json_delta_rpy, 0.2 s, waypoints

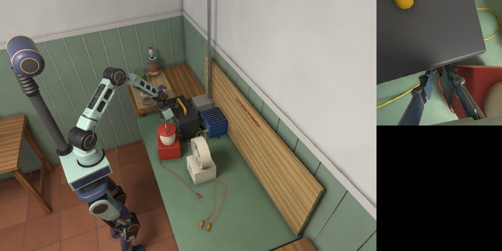R 594 88 886, 18 -28 -94, -15 -95 26, 30. Base. Camera 40 -1100 2149, 35 64 -69, 85 -53 -5

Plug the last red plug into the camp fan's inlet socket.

{"arm": {"position": {"x": -8.5, "y": 5.3, "z": 50.0}, "rotation": {"roll": 0.3, "pitch": 0.1, "yaw": -0.4}}, "base": {"forward": -0.2, "left": -0.2, "turn_left": 0.0}}
